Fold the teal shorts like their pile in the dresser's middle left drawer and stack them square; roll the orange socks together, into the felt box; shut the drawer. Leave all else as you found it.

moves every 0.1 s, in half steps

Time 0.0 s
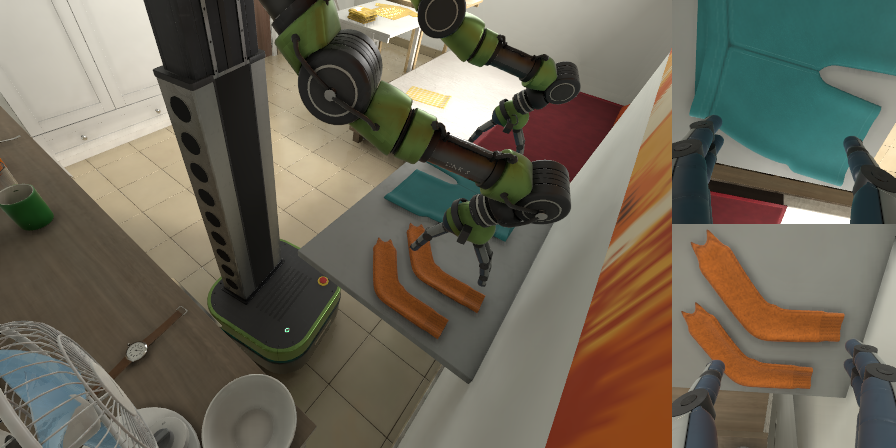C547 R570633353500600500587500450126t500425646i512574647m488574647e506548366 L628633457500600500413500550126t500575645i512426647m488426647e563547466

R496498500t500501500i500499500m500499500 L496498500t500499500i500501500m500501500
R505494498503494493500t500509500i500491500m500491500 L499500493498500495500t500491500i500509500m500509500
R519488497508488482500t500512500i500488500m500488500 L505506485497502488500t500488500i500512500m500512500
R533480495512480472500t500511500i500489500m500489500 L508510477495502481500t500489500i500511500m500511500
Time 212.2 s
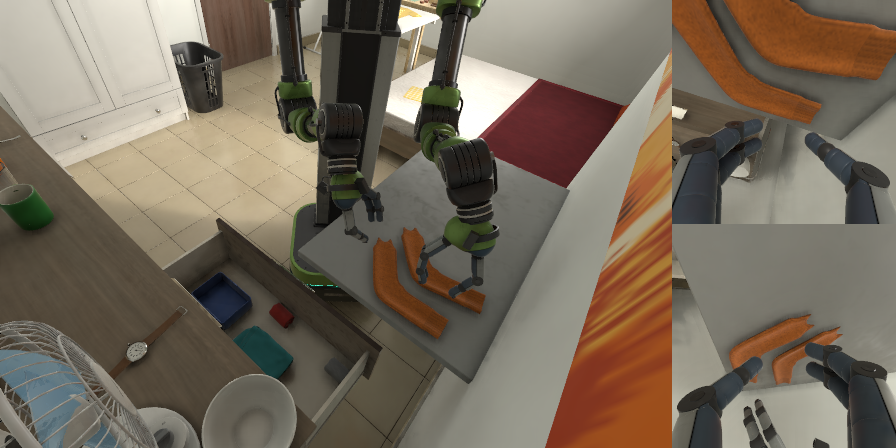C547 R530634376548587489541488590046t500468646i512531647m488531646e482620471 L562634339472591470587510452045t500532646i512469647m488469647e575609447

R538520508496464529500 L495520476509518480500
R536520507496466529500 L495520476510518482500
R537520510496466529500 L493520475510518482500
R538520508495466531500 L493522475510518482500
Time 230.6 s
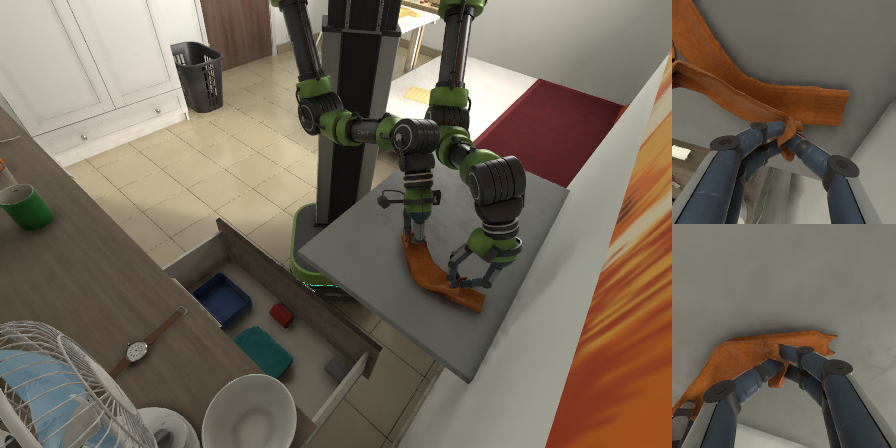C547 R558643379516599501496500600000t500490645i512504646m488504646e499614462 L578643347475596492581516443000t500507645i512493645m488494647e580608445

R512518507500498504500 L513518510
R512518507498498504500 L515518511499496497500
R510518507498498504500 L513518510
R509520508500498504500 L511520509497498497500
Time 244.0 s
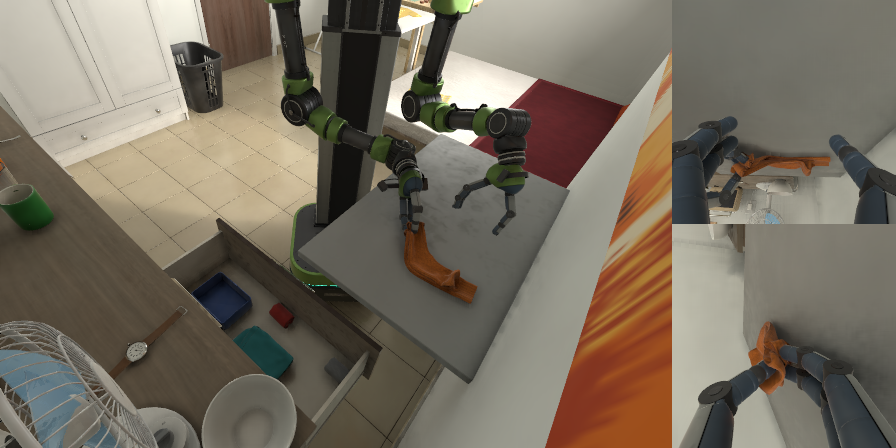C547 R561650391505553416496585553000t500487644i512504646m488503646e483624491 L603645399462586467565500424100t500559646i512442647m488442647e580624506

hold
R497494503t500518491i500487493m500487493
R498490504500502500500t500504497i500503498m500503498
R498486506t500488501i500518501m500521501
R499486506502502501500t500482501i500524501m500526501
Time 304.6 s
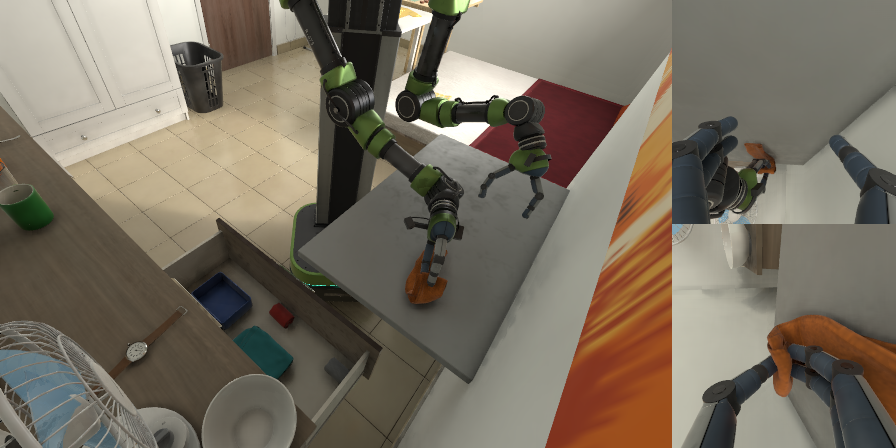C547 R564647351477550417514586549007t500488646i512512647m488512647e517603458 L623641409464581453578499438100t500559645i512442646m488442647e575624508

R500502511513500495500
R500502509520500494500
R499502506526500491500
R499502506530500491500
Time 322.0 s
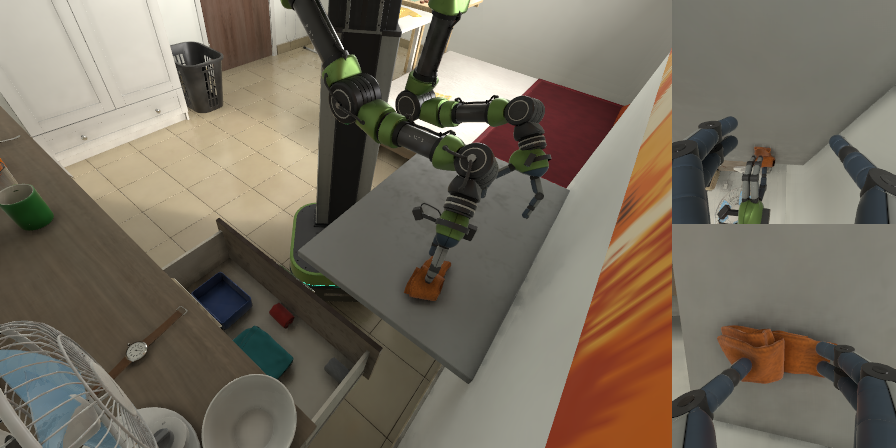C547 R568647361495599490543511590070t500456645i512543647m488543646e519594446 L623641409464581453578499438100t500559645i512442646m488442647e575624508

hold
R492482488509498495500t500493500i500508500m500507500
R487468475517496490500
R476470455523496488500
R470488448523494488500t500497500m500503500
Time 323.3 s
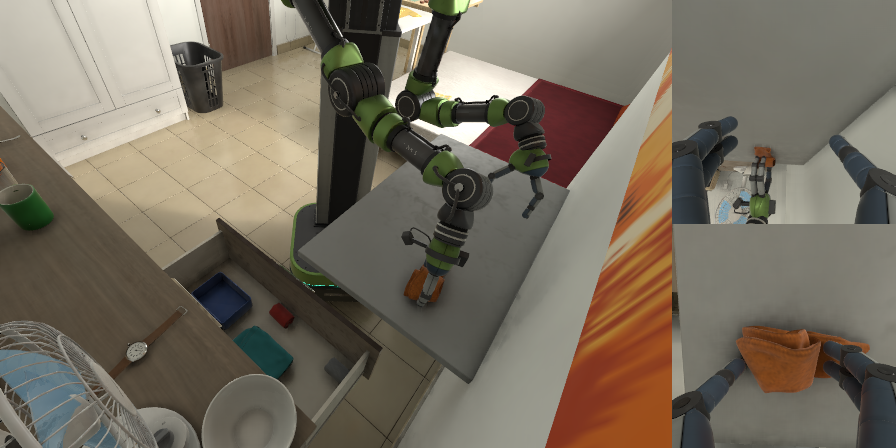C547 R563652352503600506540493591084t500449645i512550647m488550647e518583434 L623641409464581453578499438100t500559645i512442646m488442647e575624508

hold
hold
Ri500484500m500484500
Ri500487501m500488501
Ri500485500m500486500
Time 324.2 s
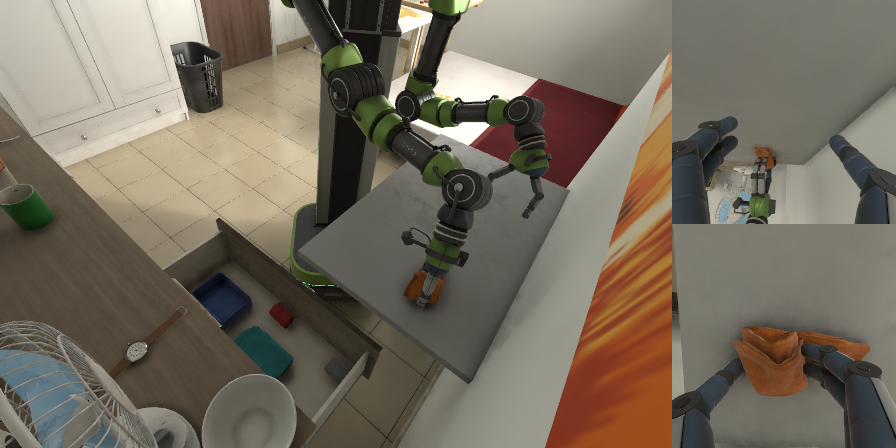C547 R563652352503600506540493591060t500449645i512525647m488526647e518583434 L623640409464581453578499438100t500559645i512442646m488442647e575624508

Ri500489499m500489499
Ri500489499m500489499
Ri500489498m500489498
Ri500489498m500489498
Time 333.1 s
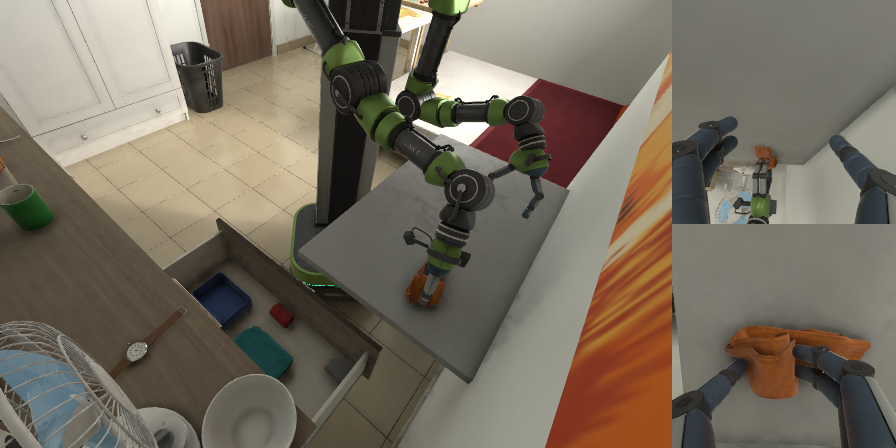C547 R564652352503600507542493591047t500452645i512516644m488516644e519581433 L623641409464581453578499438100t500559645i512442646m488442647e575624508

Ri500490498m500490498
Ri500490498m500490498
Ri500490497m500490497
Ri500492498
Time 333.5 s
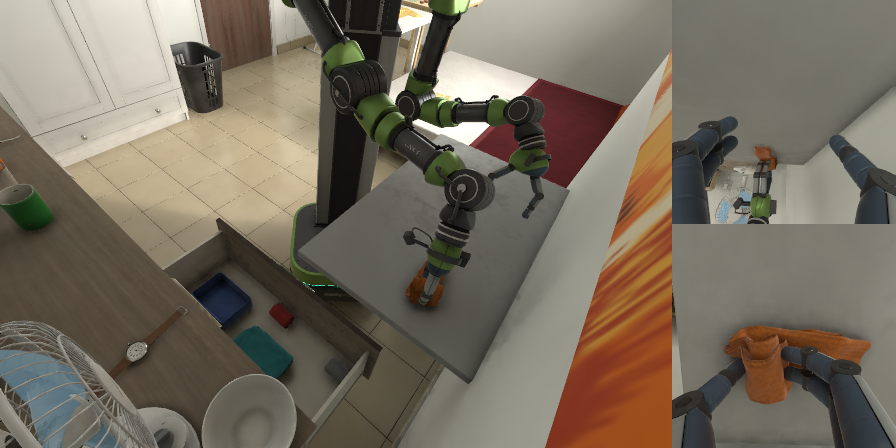C547 R564652352503600507542493591035t500452645i512504642m488504642e519581433 L623641409464581453578499438100t500559645i512442646m488442647e575624508

hold
hold
hold
hold
R496478500497494501500t500514500i500520505m500520505
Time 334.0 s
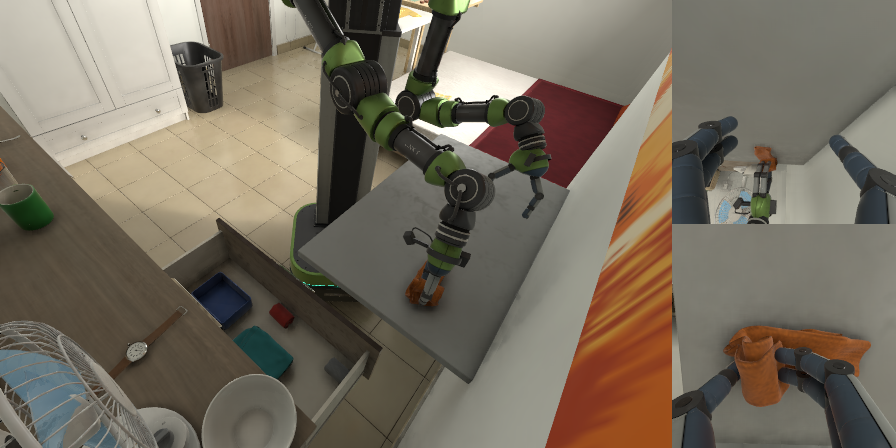C547 R564651352503600507542493591030t500452645i512499641m488500640e519581433 L623641409464581453578499438100t500559645i512442646m488442647e575624508

R491456496495490502500t500505500i500537507m500537507
R485438485495482502500t500496500i500544505m500543506
R481436474495478502500t500491500m500531502
R482452477497482503500i500519499m500518499
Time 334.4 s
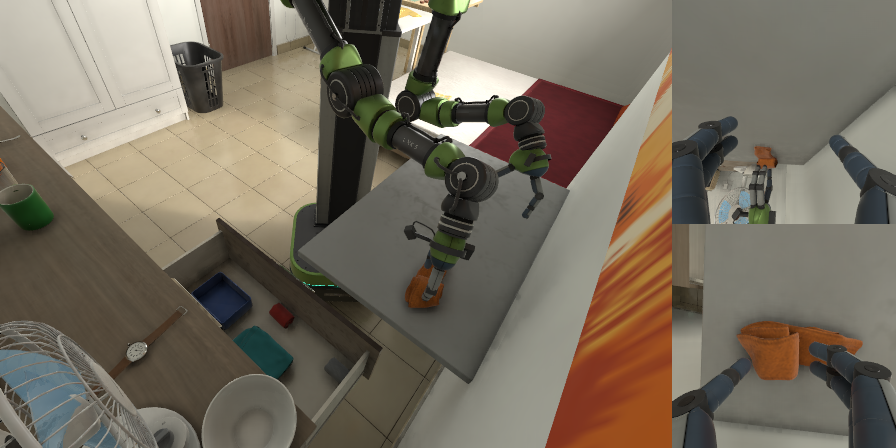C547 R563644350502600504535495594069t500453646i512540647m488540648e517584434 L623640409464581453578499438100t500559645i512442646m488442647e575624508

hold
hold
R497494501498498499500m500502500
hold
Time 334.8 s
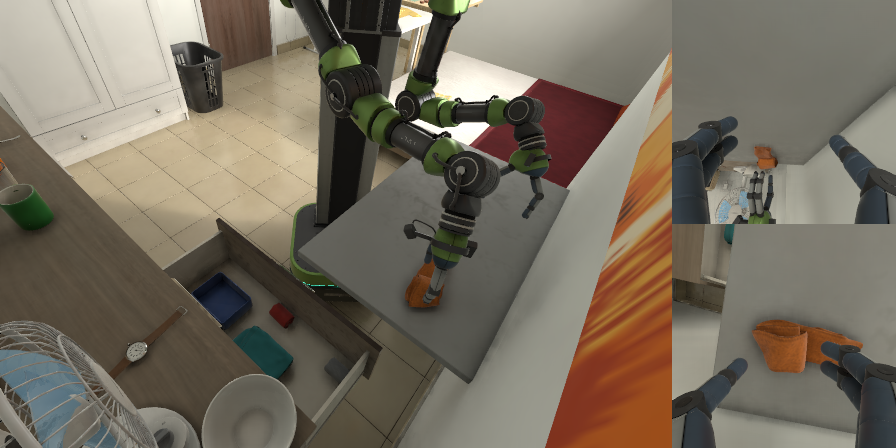C547 R561641347501600503530497595079t500451646i512548646m488547646e517583434 L623641409464581453578499438100t500559645i512442646m488442647e575624508

hold
hold
hold
R496512485500492500500t500508500i500491500m500491500
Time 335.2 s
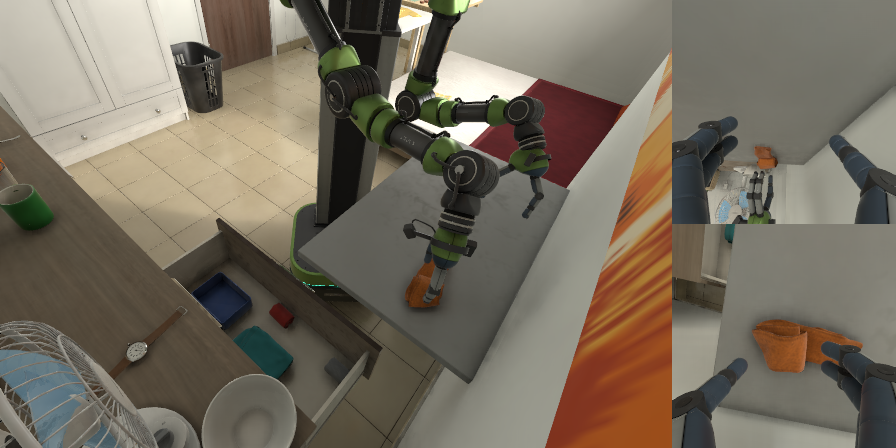C547 R561641347501600503530497595079t500451646i512548646m488548647e516584434 L623640409464581453578499438100t500559645i512442646m488442647e575624508

R491526470503486499500t500512500i500487500m500488500
R491532470t500512500i500488500m500488500
R491532481503492499500t500512500i500488500m500488500
R493528491t500503500i500498500m500497500
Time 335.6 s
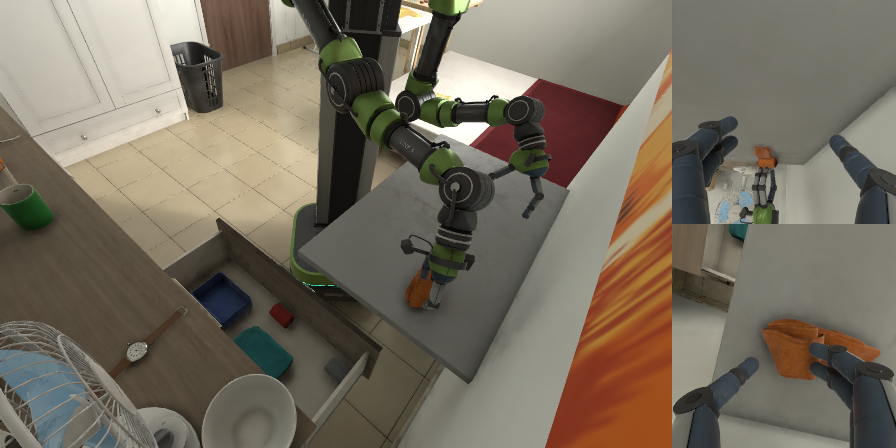C547 R560646343501600505524495597051t500466646i512533646m488534647e517578430 L623641409464581453578499438100t500559645i512442646m488442647e575624508

R495526496501498498500t500510498i500492499m500492499
R496532500t500501500i500499500m500499500
R497536501t500509498i500493499m500493499
R497530503t500500501i500499501m500498501
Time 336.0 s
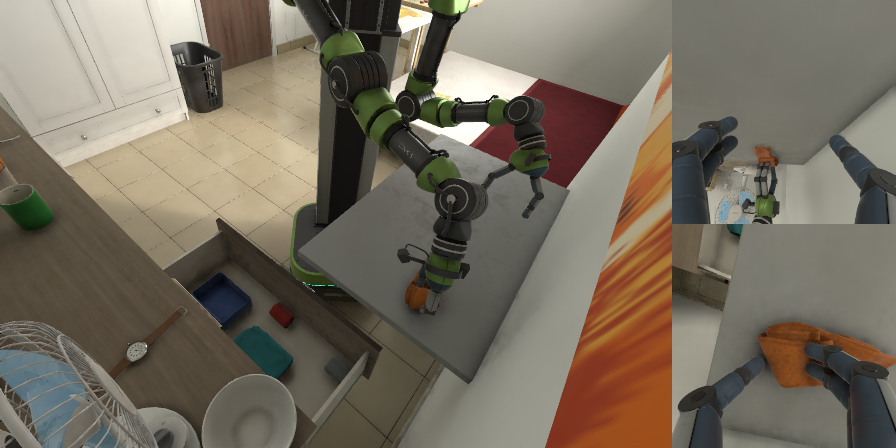C547 R560651342501600505523495597040t500472645i512529646m488529646e518574427 L623640409464581453578499438100t500559645i512442646m488442647e575624508

Rt500505500i500497500m500496500
Rt500498501i500500501m500500501
hold
hold
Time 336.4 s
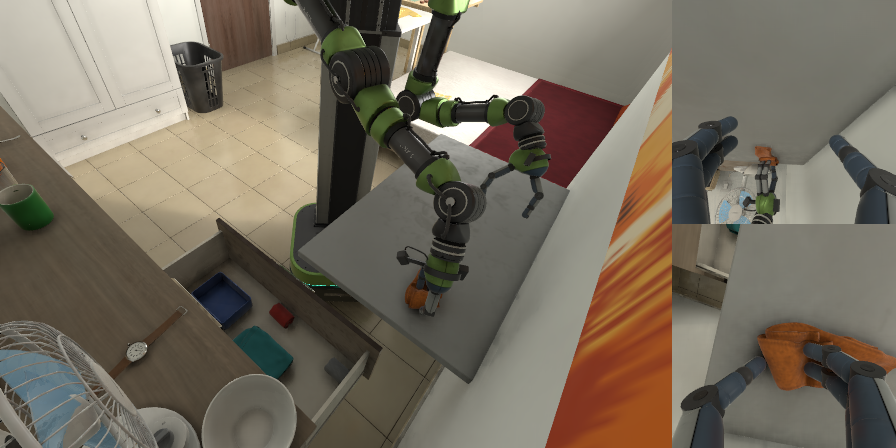C547 R560652342502600505523495597040t500472645i512529646m488529647e518571426 L623640409464581453578498438100t500559645i512442646m488442647e575624508

hold
Rt500505500i500495500m500495500
hold
Rt500505500m500495500
Rt500505500i500495500m500495500
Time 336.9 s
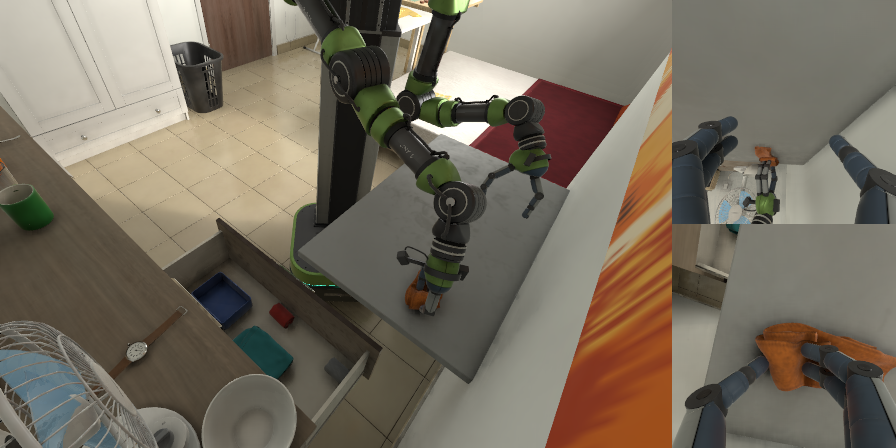C547 R560652342502600505523494597034t500475645i512526646m488526647e518571426 L623640409464581453578499438100t500559645i512442646m488442647e575624508

Rt500505500i500495500m500495500
R497502503t500505500m500495500
Rt500505500i500495500m500495500
Rt500505500m500495500
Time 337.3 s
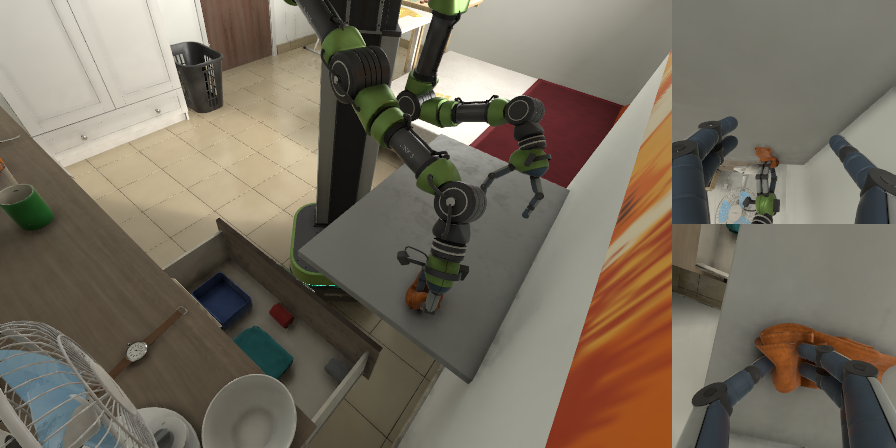C547 R560652342502600505523494597024t500481646i512522646m488522646e518571426 L623640409464581453578499438100t500559645i512442646m488442647e575624508

R496502505t500505500i500495500m500495500
Rt500505500m500495500
R496502505t500505500i500495500m500495500
Rt500504500m500495500
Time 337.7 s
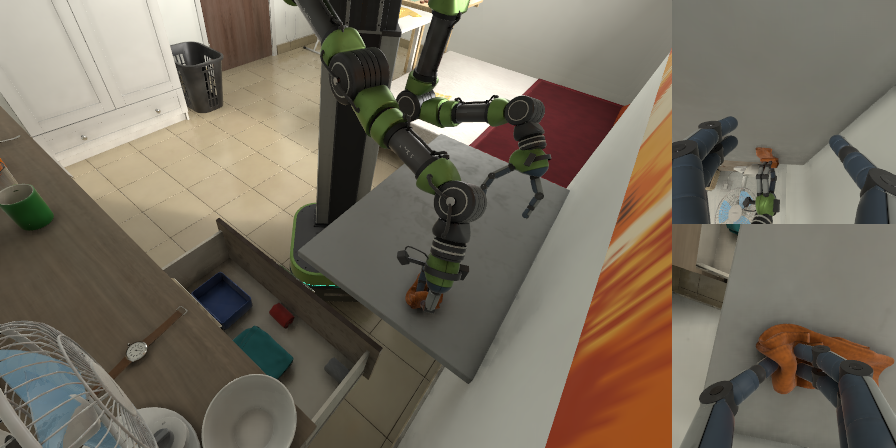C547 R560652342502600505523495597014t500487646i512518646m488518647e518572426 L623640409464581453578499438100t500559645i512442646m488442647e575624508

Ri500496500m500495500
Ri500495500m500495500
Rm500495500
Ri500495500m500495500
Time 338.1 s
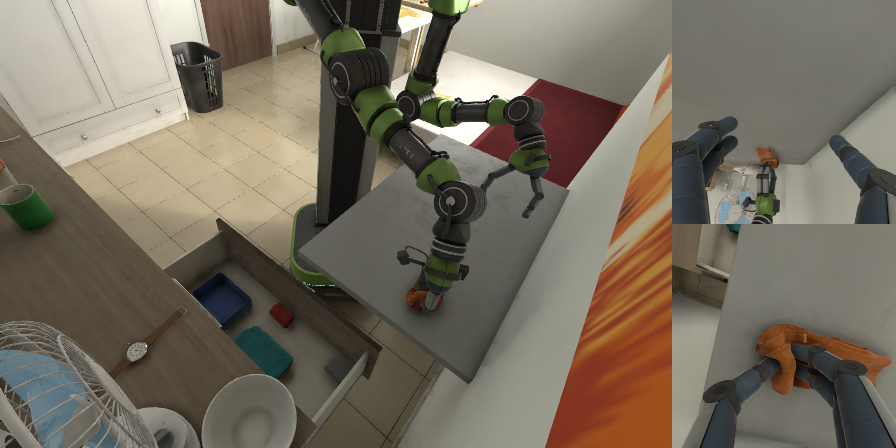C547 R560652342502600505523495597009t500488646i512514647m488514647e518572426 L623640409464581453578499438100t500559645i512442646m488442647e575624508

Ri500495500m500495500
Rt500506498i500497499m500496499
Rt500511496i500494497m500493497
Rt500512495i500493497m500492496
Rt500509496i500494498m500493497
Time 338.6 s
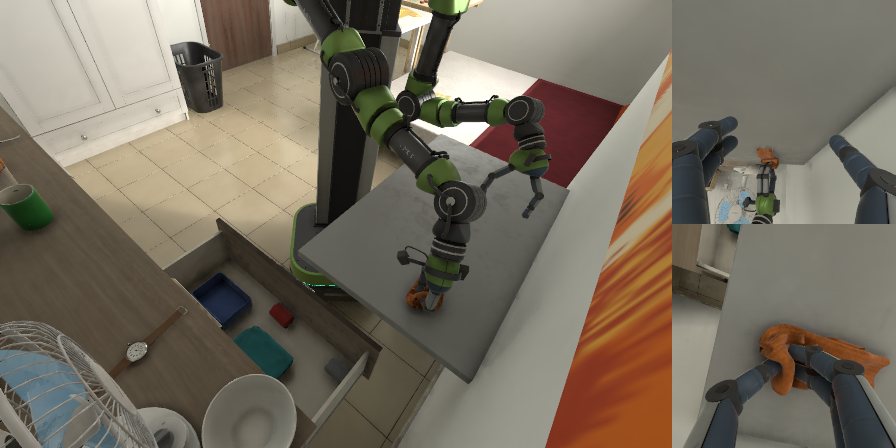C547 R560652342502600505523495597003t500491645i512512646m488512646e518572426 L623640409464581453578499438100t500559645i512442646m488442647e575624508

Rt500507497i500495499m500494498
R498498506497502503500
R498492510487504505500
R499484513477504507500
R497478516470506509500m500495498
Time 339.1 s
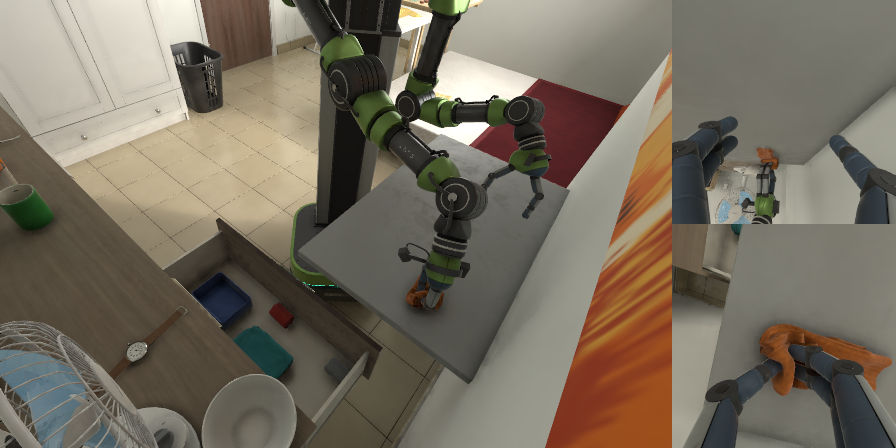C547 R561651342500600500524500597003t500491645i512512646m488512646e517579430 L623641409464581453578499438100t500559645i512442646m488442647e575624508

R498472519467506510500t500506497i500496498
R502474520465508511500t500506498
R506478522464506513500
R506480522462506512500
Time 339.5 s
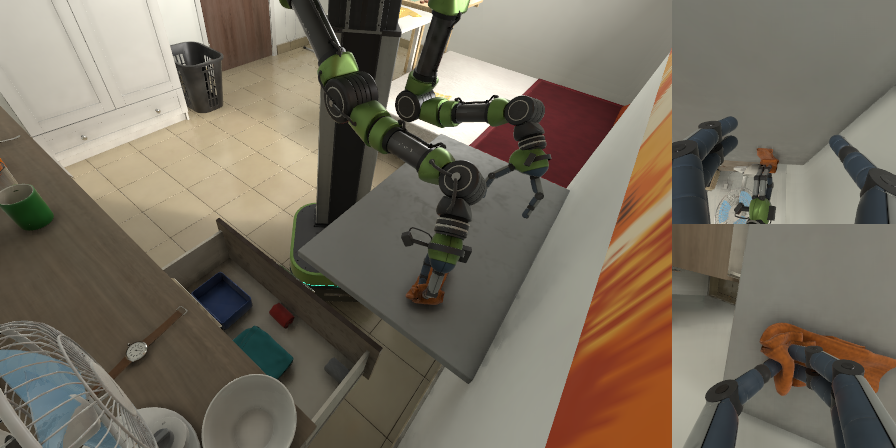C547 R561648344495599484527517595003t500491645i512512646m488512646e516591440 L623640409464581453578499438100t500559645i512442646m488442647e575624508

R506482520462506512500
R508482521462506512500
R508484521462506512500
R509486524464506513500t500505497i500497499
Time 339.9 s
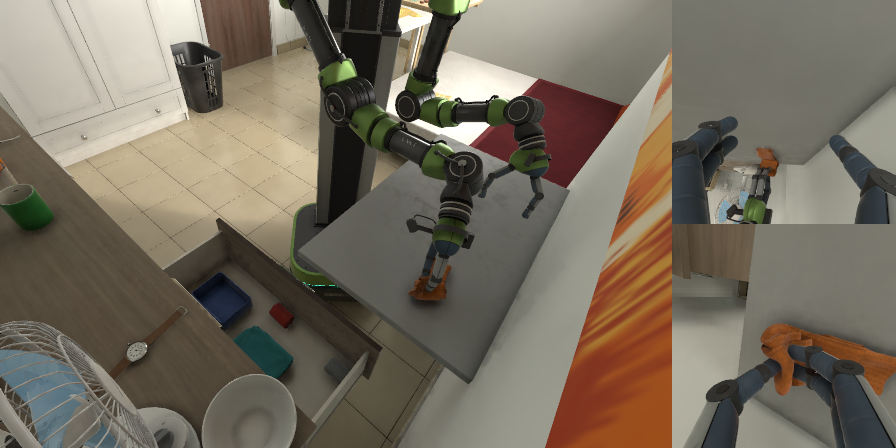C547 R562644347487591462528540587003t500491645i512512646m488512646e516597448 L623640409464581453578499438100t500559645i512442646m488442647e575624508

R511492524464506513500t500505498m500496499
R511492524466506513500
R511496524466506513500t500506497i500496499m500495498
R511494524467506512500
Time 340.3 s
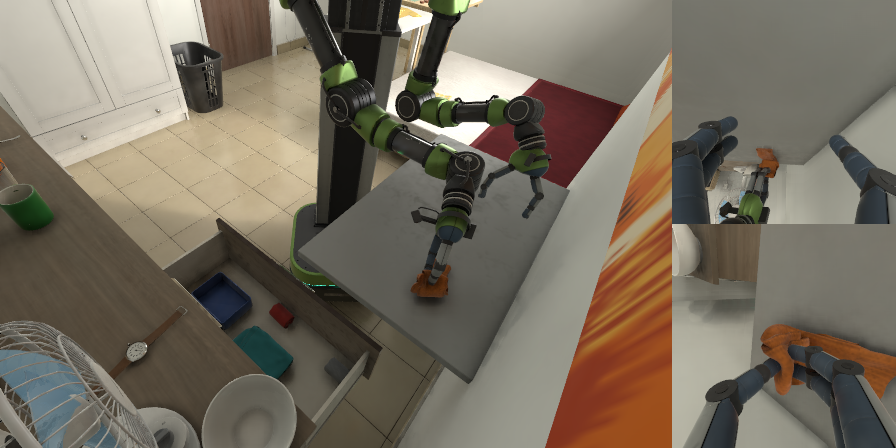C547 R564643350479581445528558576003t500491645i512512646m488512646e518600454 L623640409464581453578499438100t500559645i512442646m488442647e575624508

R509496524471506511500
R506496516480504506500
Rt500507497
R500498504i500495498m500495498
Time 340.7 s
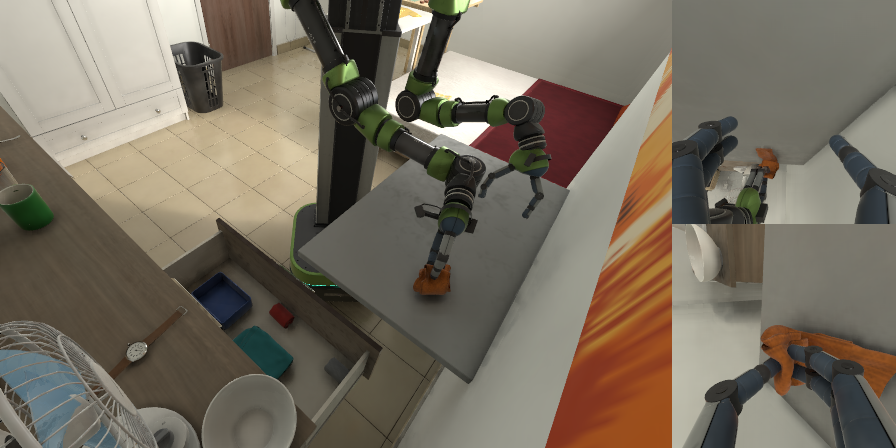C547 R565642353475573436527569567003t500491645i512511646m488511646e519601456 L623640409464581453578499438100t500559645i512442646m488442647e575624508

hold
hold
Rt500508497m500494498
hold
R499498506497502503500
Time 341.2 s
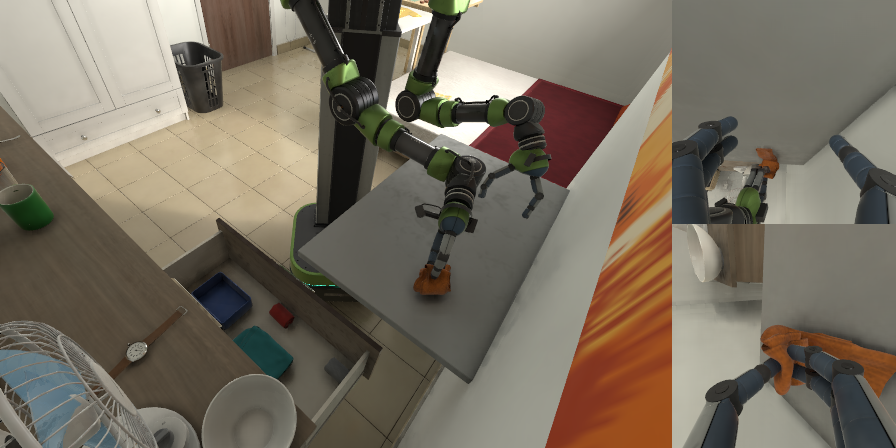C547 R565642353474572436527569567003t500491645i512511646m488511646e520601457 L623640409464581453578499438100t500559645i512442646m488442647e575624508

R503502512489502506500t500507497i500496499m500495499
R508504521479504508500
R510506526473506512500t500506498i500497499m500496499
R511506529478506510500
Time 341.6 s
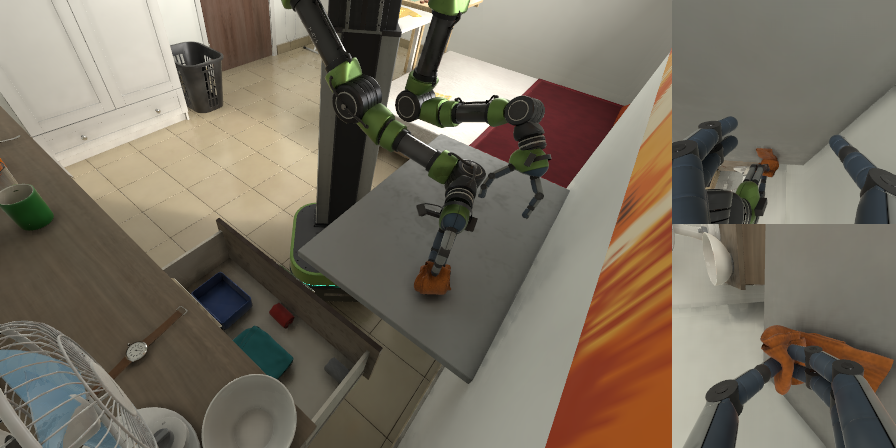C547 R567643356469564429525577559003t500491645i512511646m488512646e522600457 L623640409464581453578499438100t500559645i512442646m488442647e575624508

R511512529495506502500t500505498
R509516526515506491500i500497499
R504516517530506487500
R500514509536504483500t500504499i500498500m500497499
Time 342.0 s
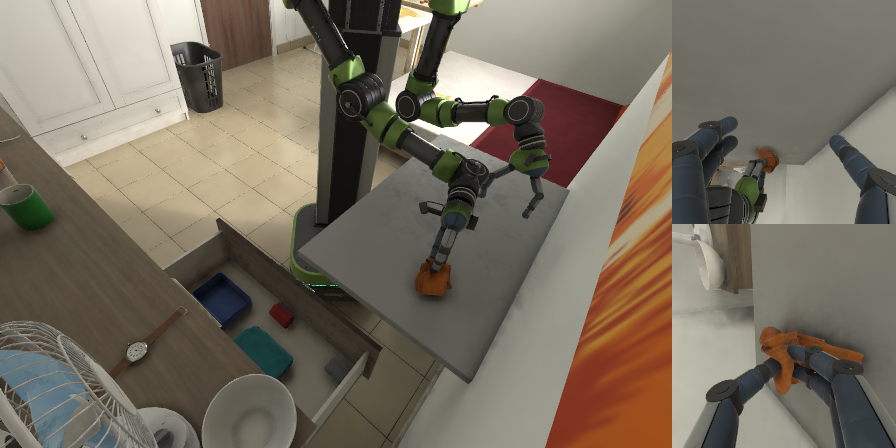C547 R568646359469569435529572563003t500491645i512512646m488512646e524598458 L623640409464581453578499438100t500559645i512442646m488442647e575624508

R498512504538504482500
R499508502539502480500
R498504499539502480500
R498502499539500480500t500503499i500498499m500497499
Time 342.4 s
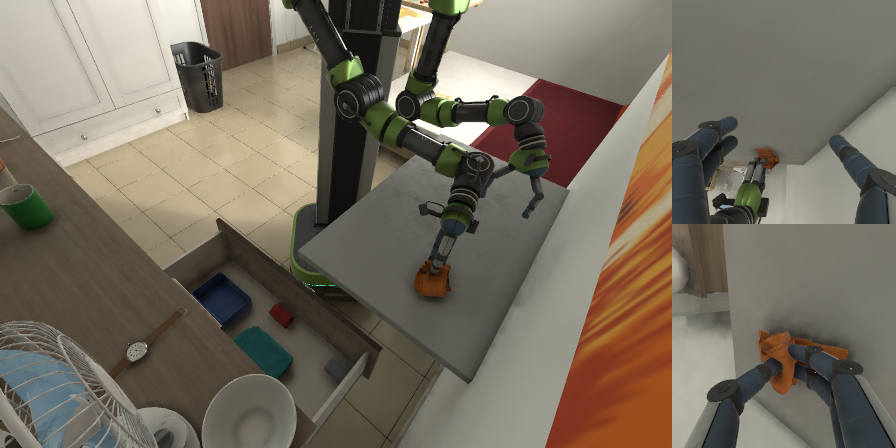C547 R568648359476585452537553576003t500492646i512512647m488512647e523598455 L623641409464581453578499438100t500559645i512442646m488442647e575624508

R498502499539500480500t500502499m500498499
R498502499534500482500
R498500499523500486500t500501499i500499499
Ri500499500
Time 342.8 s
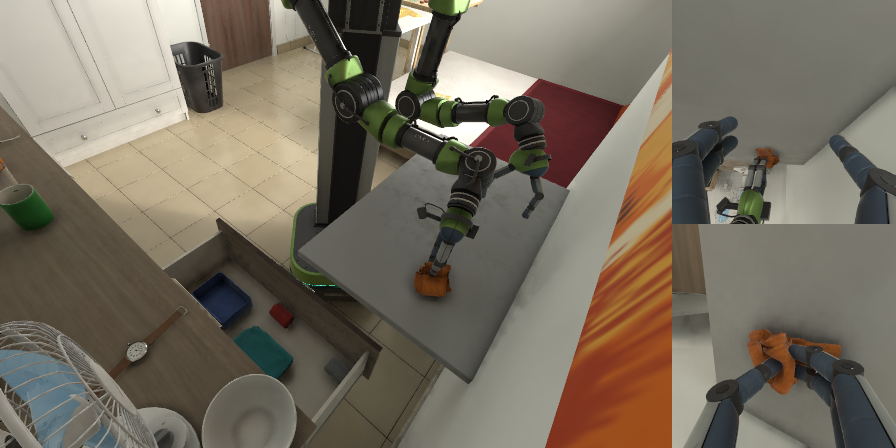C547 R568649359484593468541536584004t500491645i512513646m488512647e522596451 L623641409464581453578499438100t500559645i512442646m488442647e575624508

Rt500502499
Rt500504499i500497499m500496499
Rt500505499i500496499
hold
R499496506506500496500t500498500i500501500m500501500
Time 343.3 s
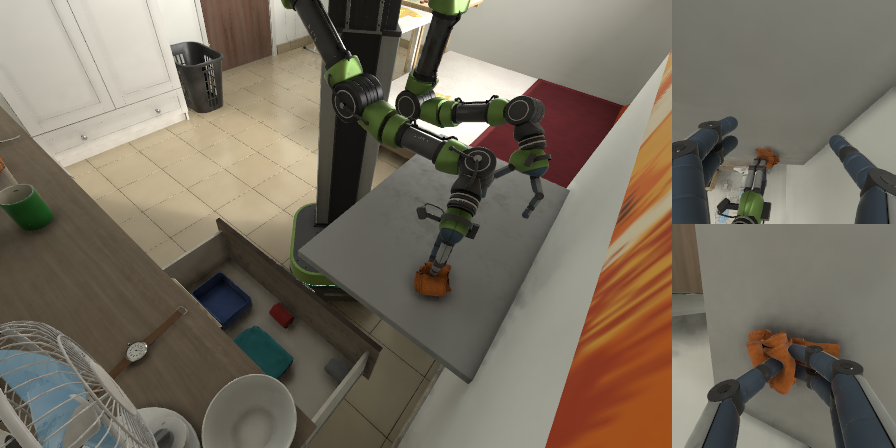C547 R568649359485594469541534585003t500492646i512512647m488513647e521596451 L623640409464581453578499438100t500559645i512442646m488442647e575624508

R503494512514498493500t500483501i500514500m500513500
R506492516520498489500t500476501i500523500m500523500
R507490518524498489500t500473500i500521500m500523500
R508490521523500488500t500482499i500515499m500516499
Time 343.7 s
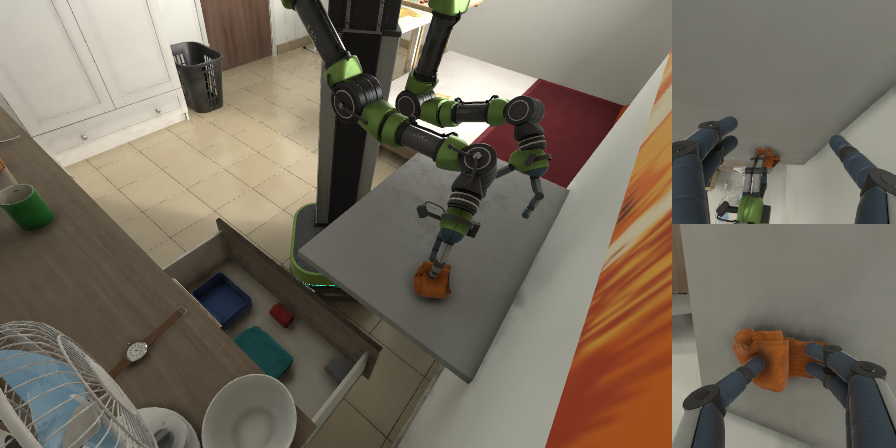C547 R570648362490597480542523588049t500467647i512533647m488533647e521596450 L623640409464581453578499438100t500559645i512442646m488442647e575624508

R511490524520500489500
R513492530519500491500
R512492532517500490500i500502500m500501500
R509494524514500493500
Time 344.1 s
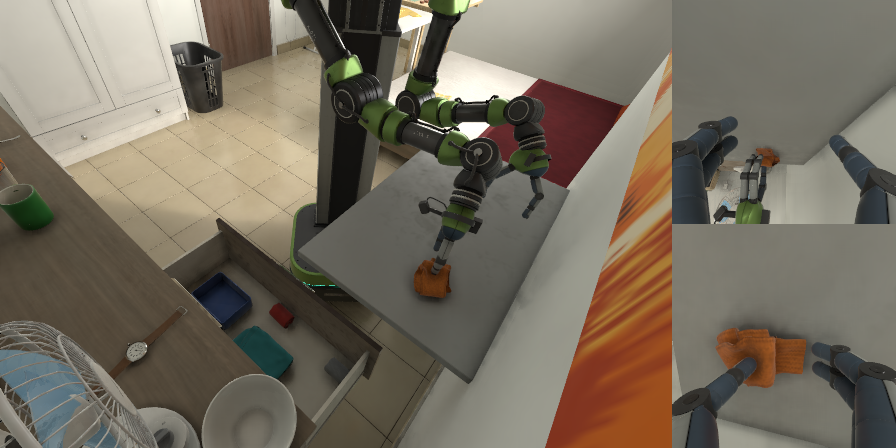C547 R572647366495599490543511590060t500461646i512538646m488538646e521595449 L623641409464581453578499438100t500559645i512442646m488442647e575624508

R504496515
hold
hold
hold
R496480498505498498500
